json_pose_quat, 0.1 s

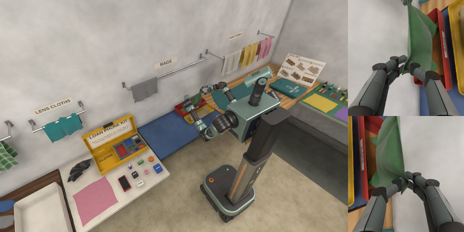R 712 -111 989, 70 49 -52, 57 5 82, 0, tips 0 -6 146, 12 4 147, -12 5 148. L 687 81 988, 73 -51 -47, -57 -5 -82, 0, tips 0 7 147, 12 -6 148, -12 -4 148. Base. Camera -457 884 2072, 63 -36 -69, -51 -86 -3
{"right": {"position": [0.712, -0.111, 0.989], "rotation": [0.164, 0.510, 0.706, 0.463], "gripper": 0.000, "thumb": [0.000, -0.006, 0.146], "index": [0.012, 0.004, 0.147], "middle": [-0.012, 0.005, 0.148]}, "left": {"position": [0.687, 0.081, 0.988], "rotation": [0.149, -0.531, 0.672, -0.494], "gripper": 0.000, "thumb": [0.000, 0.007, 0.147], "index": [0.012, -0.006, 0.148], "middle": [-0.012, -0.004, 0.148]}, "base": [0.000, 0.000, 0.000]}

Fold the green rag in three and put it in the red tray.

{"right": {"position": [0.718, -0.110, 1.003], "rotation": [0.171, 0.502, 0.705, 0.471], "thumb": [0.000, 0.007, 0.140], "index": [0.012, -0.005, 0.143], "middle": [-0.012, -0.006, 0.142]}, "left": {"position": [0.694, 0.081, 1.002], "rotation": [0.158, -0.525, 0.672, -0.499], "thumb": [0.000, -0.009, 0.140], "index": [0.012, 0.008, 0.142], "middle": [-0.012, 0.006, 0.143]}}
